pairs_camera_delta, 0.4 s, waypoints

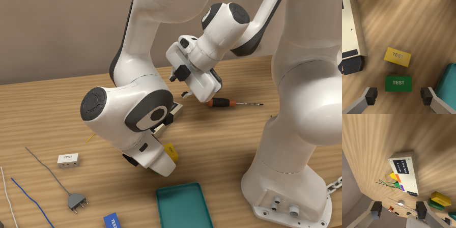R 26 -88 860, -53 60 61, 56 78 -28, 56. L -49 109 746, 36 46 81, 66 49 -57, 71. Camera 631, 0 -76 -66

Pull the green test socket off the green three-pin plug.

R: position x=+0 y=+0 z=+0 | L: position x=+4 y=+27 z=+30 rotation rx=-0.2 ry=+0.5 rz=+0.5
